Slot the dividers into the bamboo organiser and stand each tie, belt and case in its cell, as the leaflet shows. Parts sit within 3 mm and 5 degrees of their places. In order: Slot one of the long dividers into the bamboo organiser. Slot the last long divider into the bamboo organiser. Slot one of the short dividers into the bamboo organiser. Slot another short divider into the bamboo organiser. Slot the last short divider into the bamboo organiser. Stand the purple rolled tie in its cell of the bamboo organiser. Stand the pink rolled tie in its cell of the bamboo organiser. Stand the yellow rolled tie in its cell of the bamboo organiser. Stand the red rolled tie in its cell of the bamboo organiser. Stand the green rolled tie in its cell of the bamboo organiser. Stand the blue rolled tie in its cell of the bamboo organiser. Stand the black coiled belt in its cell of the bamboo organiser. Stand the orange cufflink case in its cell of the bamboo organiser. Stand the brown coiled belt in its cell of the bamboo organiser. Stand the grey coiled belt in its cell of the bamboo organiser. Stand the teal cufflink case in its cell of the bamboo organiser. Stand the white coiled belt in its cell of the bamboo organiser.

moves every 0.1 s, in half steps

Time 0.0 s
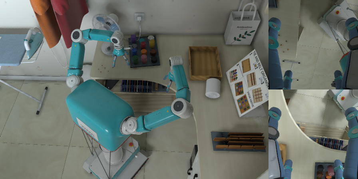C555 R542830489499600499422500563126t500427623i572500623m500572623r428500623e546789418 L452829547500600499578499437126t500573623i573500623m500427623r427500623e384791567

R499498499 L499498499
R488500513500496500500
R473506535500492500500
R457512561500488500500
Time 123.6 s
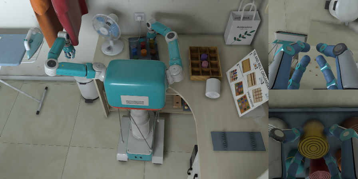C555 R510894656500600500435500424048t500470624i531500623m500531624r469500623e547831595 L345860589500600499425500566020t500517623i517500623m500483623r483500623e338811517

Rt500501500i499500500m500494500
Rt500502499i498500499m500497499r502500499
Rt500507498i491500497m500491497r508500497
Rt500512496i484500495m500485495r514500495
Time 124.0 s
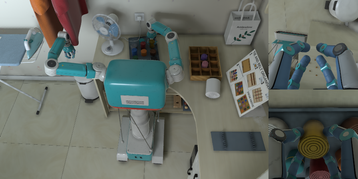C555 R510894656500600500435500424046t500470623i531500623m500529623r471500623e547831595 L345860589500600499425500566020t500517623i517500623m500483623r483500623e338811517

Rt500514495i481500493m500482493r517500494
R501482499
R503456497
R519434488i482500494
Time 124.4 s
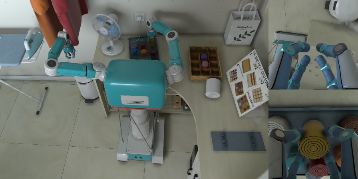C555 R510888655500600500435500424044t500471623i530500623m500529623r472500623e548829595 L345860589500600499425500566020t500517623i517500623m500483623r483500623e338811517

R544426473
R571440459500502500500
R587462450
R594480446500504500500
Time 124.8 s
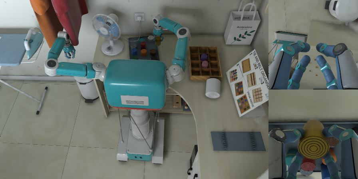C555 R526878647500600500434500425044t500471623i530500623m500529623r472500623e567818591 L345860589500600499425500566020t500517623i517500623m500483623r483500623e338811517

R596490444
R596492441500502500500
R597492443499502501500
R597492443499504501500
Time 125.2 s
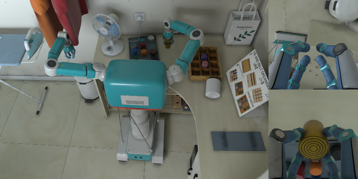C555 R547877635500600500432500427044t500471623i530500623m500529623r472500623e590815580 L345860589500600499425500566020t500517623i517500623m500483623r483500623e338811517

R596494444e577484435
R596492444499502499500
R596492444499504499500
R596494444
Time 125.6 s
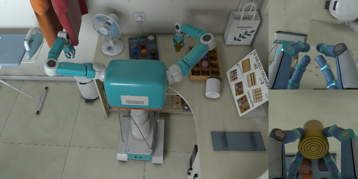C555 R567876623500600500430500429044t500471623i530500623m500529623r472500623e606812565 L345860589500600499425500566020t500517623i517500623m500483623r483500623e338811517

R597492446500502500500
R599492444500504500500
R597492443
R596492444499502499500
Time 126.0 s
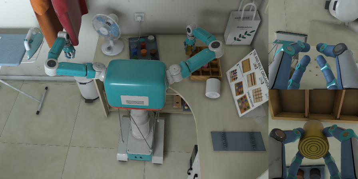C555 R588875611500600500429500430044t500471623i530500623m500529623r472500623e617812548 L345860588500600499425500566020t500517623i517500623m500483623r483500623e338811517

R597492446499502499500i482499494m501483493r516499494
R596492444500504500500i482499494m501483493r516499494
R597492443i482499494m501483493r516499494
R597492443500504497500i482499494m502483494
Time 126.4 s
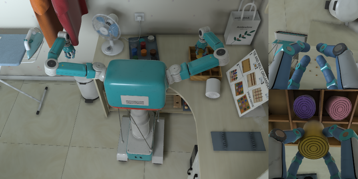C555 R609874599500600500427500432044t500471623i530500623m500529623r472500623e623813531 L345859588500600499425500566020t500517623i517500623m500483623r483500623e338811517

R596492444i482499494m502483494
R596492447500502500500i482499494m502483494r515499495
R596492447500504500500i482499494m502483494r515499495
R582494453i482499494m502483494r515499495
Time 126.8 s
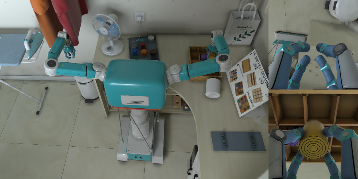C555 R629873588500600500425500434044t500471623i530500623m500529623r472500623e624813517 L345859588500600499425500566020t500517623i517500623m500483623r483500623e338811517

R560496463i482499494m502483494r516499495
R535496478i482499494m502483494r516499495
R514496491i482499494m502483494r516499495
Ri482499494m502483494r516499494
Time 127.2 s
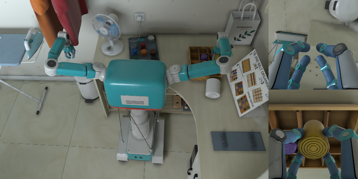C555 R636872584500600500425500434044t500471623i530500623m500529623r472500623e624813513 L345860588500600499425500566020t500517623i517500623m500483623r483500623e338811517

Ri482499494m502483494r516499494
Ri482499494m502483494r516499494
R500498500i482499494m502483494r515499494
R500502500i482499494m502483494r515499494
R501520501i482499494m502483494r515499494
R501542501i482499494m502483494r515499495
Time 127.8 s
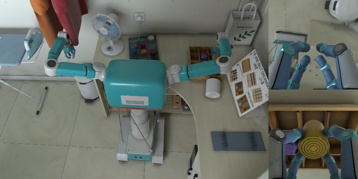C555 R636874584500600500425500434044t500471623i530500623m500529623r472500623e624813513 L345860588500600499425500566020t500517623i517500623m500483623r483500623e338811517

R500558503i482499494m503483494r515499495
R500562500501502501500i482499494m503483494r515499495
R499558499i482499494m503483494r515499495
R499552499500500500500i482499494m503483494r515499495
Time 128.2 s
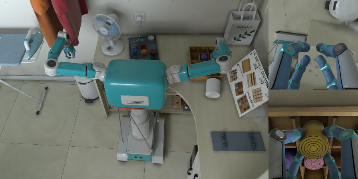C555 R636887584500600501425500434044t500471623i530500623m500529623r472500623e624814516 L345859588500600499425500566020t500517623i517500623m500483623r483500623e338811517

R500538500i482499494m503483494r515499495
R500524500i482499494m503483494r515499495
R500510497i482499494m503483494r515499495
Ri482499494m503483494r515499495
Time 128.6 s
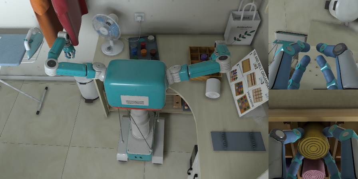C555 R636893585500600500425500434044t500471623i530500623m500529623r472500623e625815517 L345859588500600499425500566020t500517623i517500623m500483623r483500623e338811517

Ri482499494m503483494r515499495
Ri482499494m503483494r515499495
Ri482499494m503483494r515499495
R500500500t500510497i486499496m502487496r512499496
Rt500503499i495500499m501496499r504500499
Rt500499500i501500500m500501500r499500500
Rt500498500i502500500m500502500r498500500
Rt500497500i503500500m500503500r497500500
Rt500496500i504500500m500504500r496500500
